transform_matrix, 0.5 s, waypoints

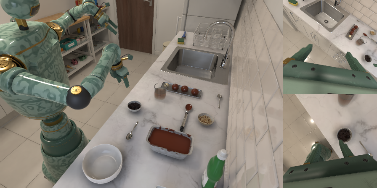R 490 -8 158, 20 18 -96, 70 -72 1, 58. L 417 381 330, 71 6 -70, 8 -100 0, 110. Base. Camera 585 -820 716, 1 79 -62, 100 -1 0
right matrix: 0.690 0.697 0.195 0.490 0.673 -0.717 0.179 -0.008 0.265 0.008 -0.964 0.158; gripper: 0.058
left matrix: 0.700 0.083 0.710 0.417 0.057 -0.997 0.060 0.381 0.712 -0.001 -0.702 0.330; gripper: 0.110
base: 0.000 0.000 0.000

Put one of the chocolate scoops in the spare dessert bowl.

right matrix: 0.690 0.697 0.196 0.490 0.673 -0.717 0.180 -0.008 0.266 0.008 -0.964 0.158
base: 0.014 0.021 -0.022
